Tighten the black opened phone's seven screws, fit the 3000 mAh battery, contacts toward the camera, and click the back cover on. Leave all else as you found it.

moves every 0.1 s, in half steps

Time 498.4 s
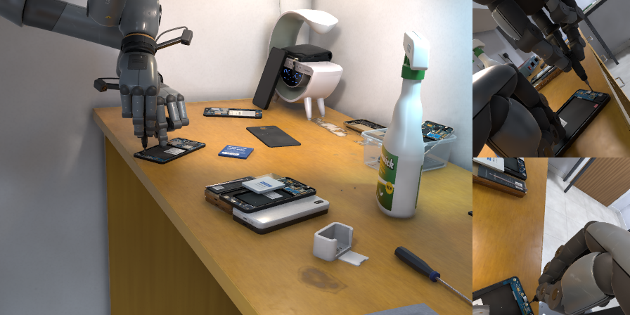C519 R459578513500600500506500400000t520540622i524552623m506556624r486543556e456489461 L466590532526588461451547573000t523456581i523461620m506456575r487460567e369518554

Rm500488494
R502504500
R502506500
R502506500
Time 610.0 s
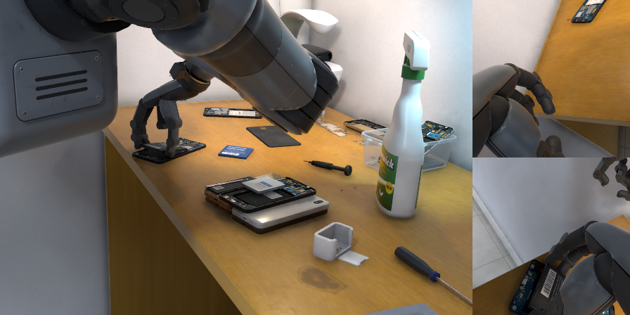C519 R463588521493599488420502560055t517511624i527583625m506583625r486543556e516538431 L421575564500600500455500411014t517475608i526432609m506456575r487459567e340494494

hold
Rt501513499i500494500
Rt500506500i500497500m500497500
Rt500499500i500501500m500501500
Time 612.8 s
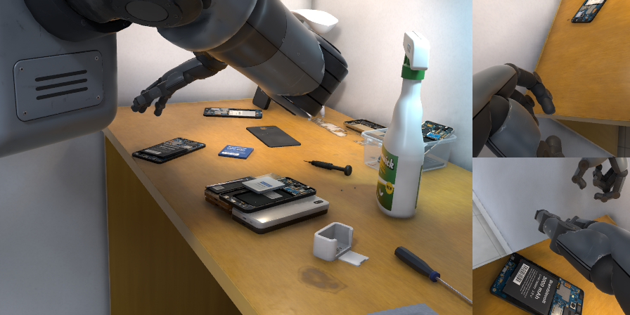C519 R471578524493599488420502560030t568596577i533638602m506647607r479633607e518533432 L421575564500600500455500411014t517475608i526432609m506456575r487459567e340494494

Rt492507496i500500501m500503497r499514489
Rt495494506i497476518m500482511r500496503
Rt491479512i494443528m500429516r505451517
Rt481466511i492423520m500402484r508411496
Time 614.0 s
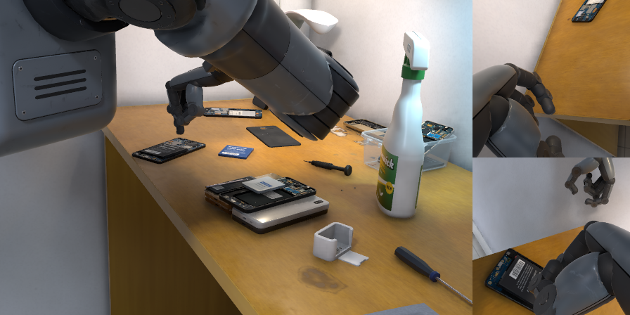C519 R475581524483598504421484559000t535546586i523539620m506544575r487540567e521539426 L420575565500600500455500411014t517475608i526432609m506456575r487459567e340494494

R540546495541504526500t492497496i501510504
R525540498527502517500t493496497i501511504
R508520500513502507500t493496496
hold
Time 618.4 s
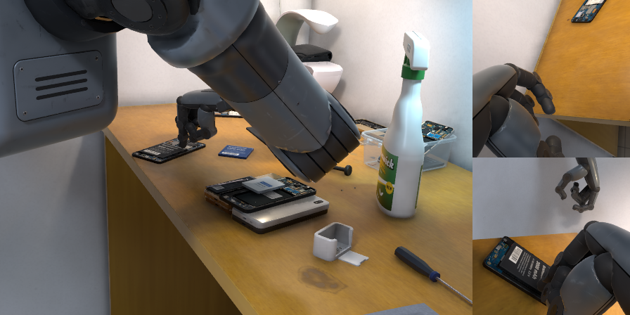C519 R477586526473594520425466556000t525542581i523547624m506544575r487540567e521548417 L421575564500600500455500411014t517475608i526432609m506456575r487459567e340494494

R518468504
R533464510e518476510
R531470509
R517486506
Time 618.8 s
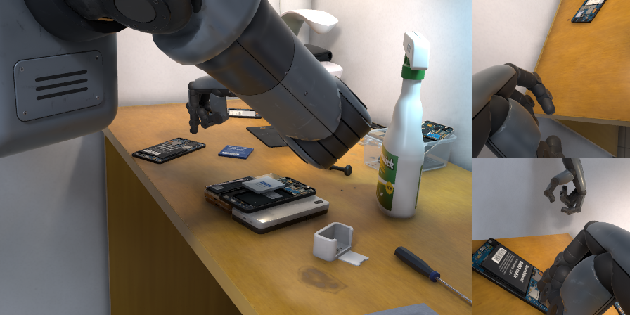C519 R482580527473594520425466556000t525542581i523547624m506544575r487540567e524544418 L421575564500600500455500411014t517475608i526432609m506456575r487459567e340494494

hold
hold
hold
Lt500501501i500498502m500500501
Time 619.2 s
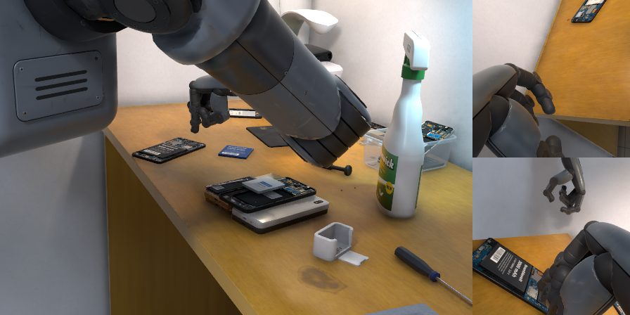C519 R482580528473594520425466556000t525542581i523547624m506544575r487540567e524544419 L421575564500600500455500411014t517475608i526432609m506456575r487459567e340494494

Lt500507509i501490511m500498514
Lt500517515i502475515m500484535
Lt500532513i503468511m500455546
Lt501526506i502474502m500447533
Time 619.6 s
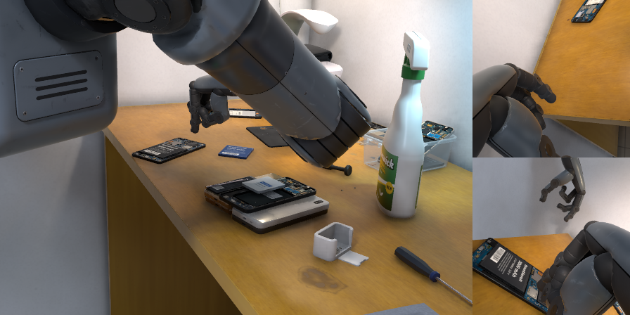C519 R482580528473594520425466556000t525542581i523547624m506544575r487540567e524544419 L421575564500600500455500411068t517499624i528401625m506429619r487459567e340494494

Lt500519499m500456514
Lt500509498m500476501
Lm500488500
hold
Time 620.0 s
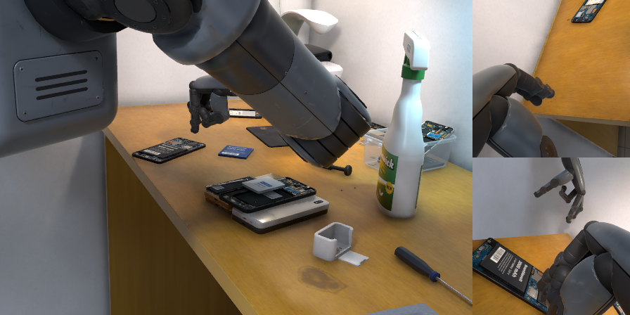C519 R482580528473594520425466556000t525542581i523547624m506544575r487540567e524544419 L421575564500600500455500411096t517513622i529398625m506394625r487459567e340494494

Lm500498500
Li500497499
R505496489500506500500 L530500497500506500500t500499500m500501499
R511490470499518498500 L573502495500516500500i500498499
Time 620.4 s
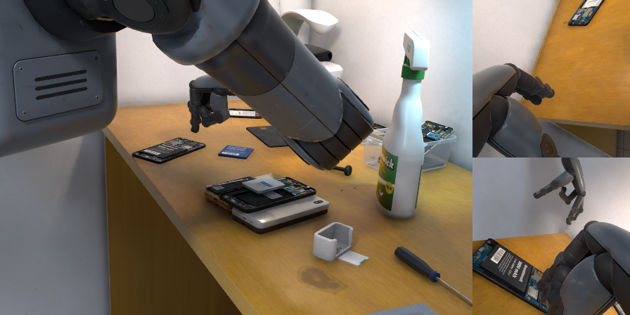C519 R482580527473594521425466557000t525542581i523547624m506544575r487540567e524545418 L423575564500600500453500412096t517513622i529397625m506393625r487459567e340495495

R515488456499528498500 L603502492500522500500t500497501i500499500m500502500
R515486454500530498500 L611500490500524500500m500502500
R513486454500530500500 L611500490500524500500
R513484454500528500500 L611502492500524500500t500499500i500501500
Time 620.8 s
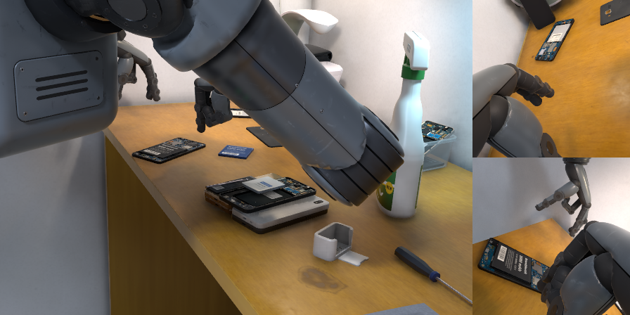C519 R486576516480595526441467574000t525542581i523547624m506544575r487540567e530549403 L448575562500600499437500422096t517510623i529397624m506396624r487459567e351509504

R513486456502528500500 L609502491502524500500i500501500m500502500
R515486456502530500500 L610502489502524500500t500498500i500501500m500501500e578534533
R515486454502530500500 L610502489500524498500i500501500m500503500e581526530
R513484454502528500500 L611502492500524498500t500498501m500501500
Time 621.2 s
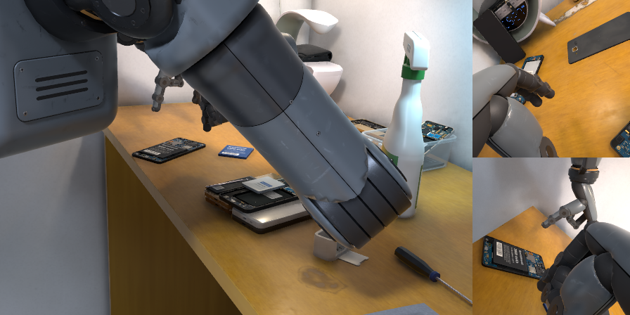C519 R489573507486594531458466584000t525542581i523547624m506544575r487540567e529555390 L472576560500600500424500435093t517508623i529399625m506398624r487459567e367517511

R513486456502528500500 L609502491500524500500i500501500m500503500
R515486456504528501500 L609500491500524500500t500498500m500501500
R513486456504530501500 L609502491500524498500t500497500i500501500m500502500
R513486456504530501500 L609502491502524499500t500491502i500504501m500504501r500500498
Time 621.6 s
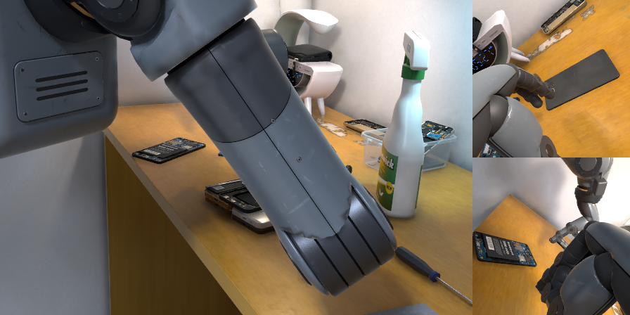C519 R492570497493593536478463590000t525542581i523547624m506544575r487540567e523561378 L496577559500600499414499450088t517505624i528400625m506400624r487459567e388521514

R513486456504528501500 L609502491502524499500t499498500i500502500m500502500r500501500
R515488456506528501500 L609502491500522498500t500501500m500501500
R515486456506528501500 L596518492500520500500r500500501
R513486456505528503500 L578540494500516500500
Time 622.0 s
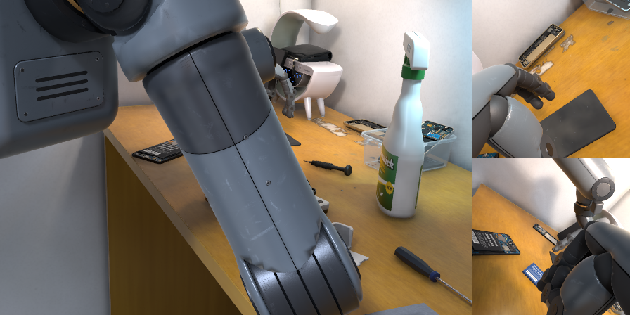C519 R496566488500591541498459591000t525542581i523547624m506544575r487540567e514566367 L518580556499600499407499464086t517504624i528402625m506402624r487460567e412521511

R510490467506522501500 L548540497500510498500
R504496484502510500500 L518522500502504499500
R499498498
hold
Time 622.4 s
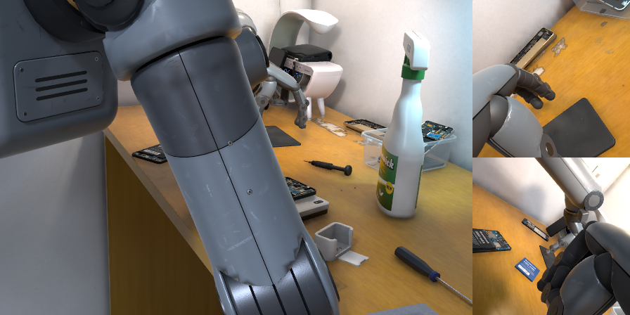C519 R497565485502591542504458591000t525542581i523547624m506544575r487540567e509568362 L522584556500600500405500467086t517505624i528402625m506402624r487460567e421522508

hold
hold
hold
R500500500 L498504501
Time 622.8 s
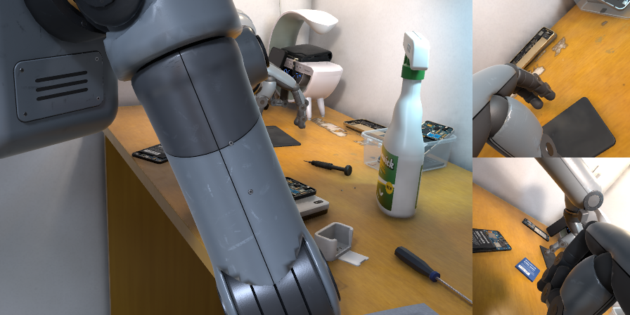C519 R497565485502591542504458591000t525542581i523547624m506544575r487540567e509568362 L522584556500600500406500467086t517505624i528402625m506402624r487460567e421523508

L497508503
L497510503
L498510501
L498510501
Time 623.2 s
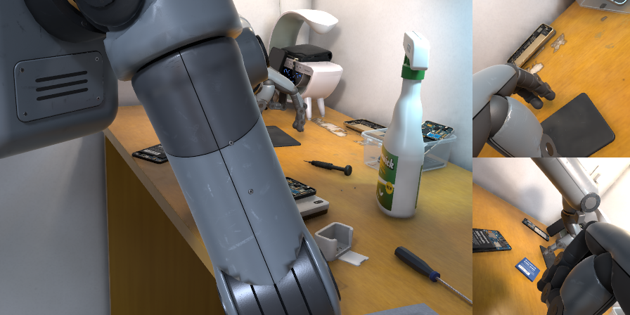C519 R497565485502591542504458591000t525542581i523547624m506544575r487540567e509568362 L521586557500600500406500467086t517505624i528402625m506402624r487460567e421523507

L500510502
L500510502
L500510500
L500510500
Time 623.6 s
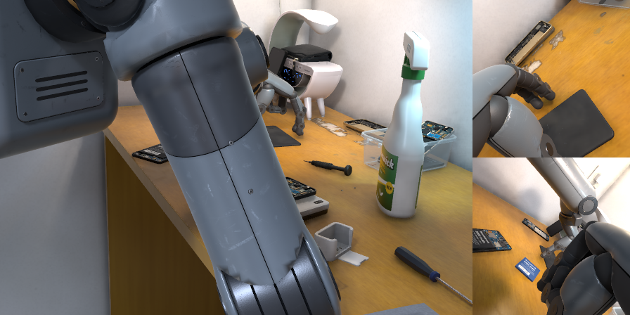C519 R497565485502591542504458591000t525542581i523547624m506544575r487540567e509568362 L521588557500600500406500467086t517505624i528402625m506402624r487460567e421524507

L500510500
L498512500
L498512500
L500500500
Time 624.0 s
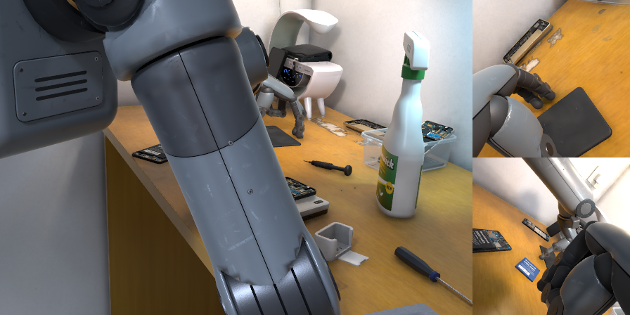C519 R497565485502591542504458591000t525542581i523547624m506544575r487540567e509568362 L521590557500600500406501467086t517505624i528402625m506401624r487460567e422525506

hold
hold
hold
hold
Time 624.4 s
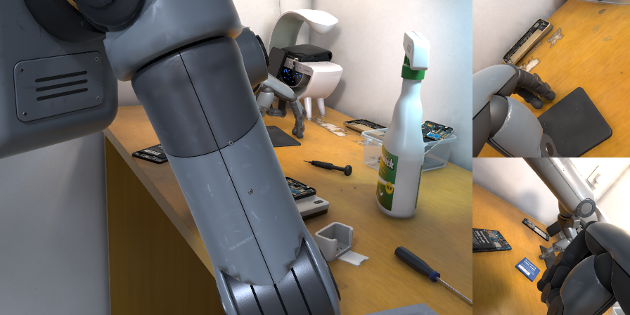C519 R497565485502591542504458591000t525542581i523547624m506544575r487540567e509568362 L521590557500600500406500467086t517505624i528402625m506402624r487460567e422525506

hold
Li500501500m500502500
Lt500495499i499507500m500507500
Lt500490499i499511500m500512500
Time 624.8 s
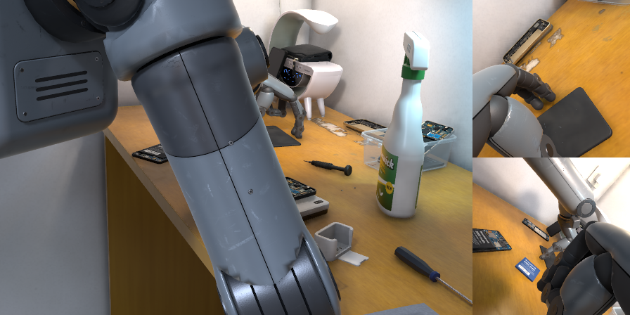C519 R497565485502591542504458591000t525542581i523547624m506544575r487540567e509568362 L521590557500600500406500467083t517503624i528404625m506404624r487460567e422525506

Lt500490499i500505500m500505500
Lt499496500i500504500m500505500
Lt500498500m500502500
Lt500497500i500503500m500503500r500500498
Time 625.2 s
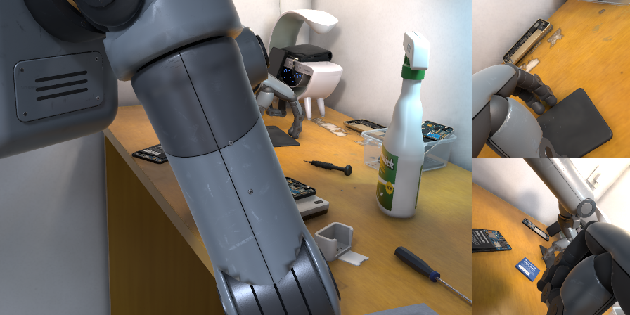C519 R497565485502591542504458591000t525542581i523547624m506544575r487540567e509568362 L521590557500600500406500467066t517494623i527412625m506412624r487460567e422525506

L498504500r500500497
Lt500497500i500502500m500502500r500500497
Lt500497500i500503500m500503500r500500498
L500506500r500499498
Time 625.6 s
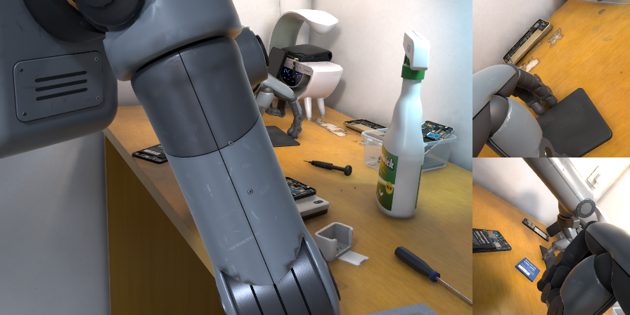C519 R497565485502591542504458591000t525542581i523547624m506544575r487540567e509568362 L521590557500600500406500467063t517493623i527413625m506413624r487460563e422525506

L495506503498494500500
L488506505498486500500
L482506508500480502500r500500501
L482506508500480502500t500498500
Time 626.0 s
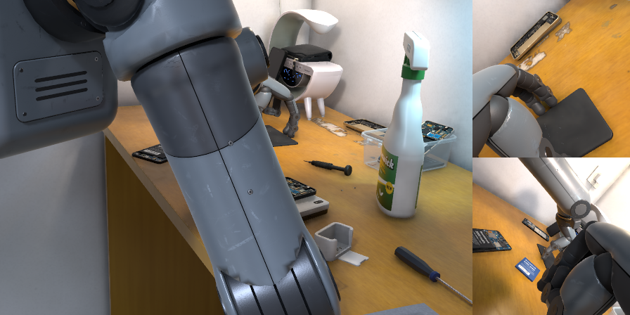C519 R497565485502591542504458591000t525542581i523547624m506544575r487540567e509568362 L519590558500600500409500458063t517492623i527413625m506413624r487459563e419526507

L477508509500474500500
L471508511500466500500t500499500r500501501
L466508512500462502500
L466508514500462500500m500501500
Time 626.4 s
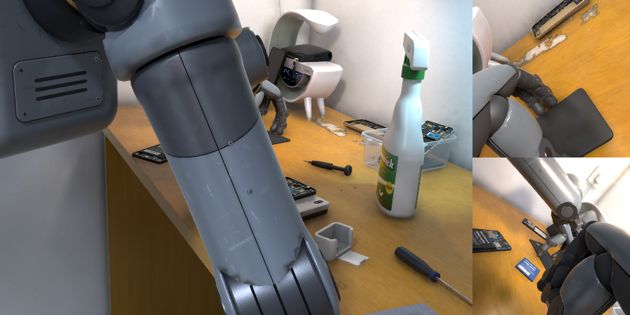C519 R497565485502591542504458591000t525542581i523547624m506544575r487540567e509568362 L514590560500600500422500437063t517493623i527413625m506414624r487460564e414528508

L466508514500462500500r500500501
L466508514500460502500
L468508513500460502500
L466508512500460500500
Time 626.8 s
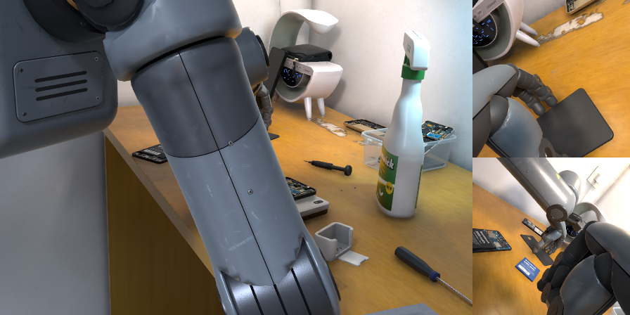C519 R497565485502591542504458591000t525542581i523547624m506544575r487540567e509568362 L507590563501600500442500418063t517493623i527414625m506414624r487460565e410531508

L466508514500460500500
L466508514500460502500
L466508514500460502500
L466508514500462500500
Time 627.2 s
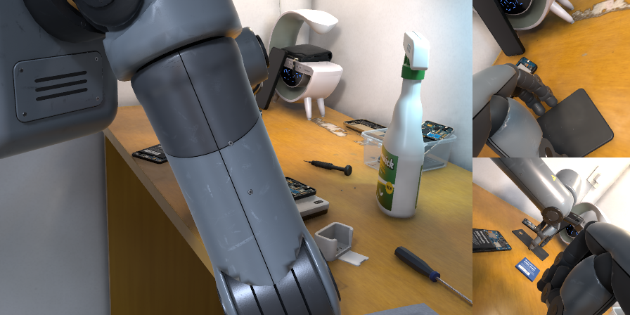C519 R497565485502591542504458591000t525542581i523547624m506544575r487540567e509568362 L500590566501600500468500405063t517493623i527414625m506414624r487460565e408533508

L466506512500462500500
L465508510500460502500
L465508510500460502500
L463508510500462502500
